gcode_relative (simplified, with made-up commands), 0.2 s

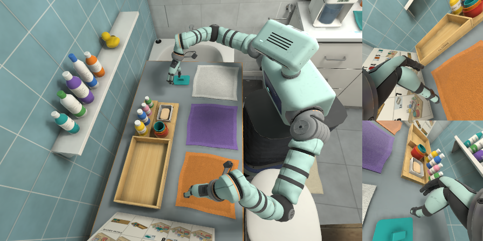R 578 -248 894, 1 0 -100, 77 64 1, 46, tips 12 10 105, 18 68 105, 3 69 105. L 582 364 949, 0 0 -100, -99 16 0, 78, tips 12 7 104, 17 -82 106, 3 -85 105. Base. Camera 588 478 1693, 1 -50 -86, -98 18 -11

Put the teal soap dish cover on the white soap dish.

T1 G91 G1 X-7.5 Y-13.9 Z-3.5 A0.1 B-0.1 C7.1 S45.7
T2 G91 G1 X0.0 Y0.0 Z0.0 A0.0 B0.0 C0.0 S78.1
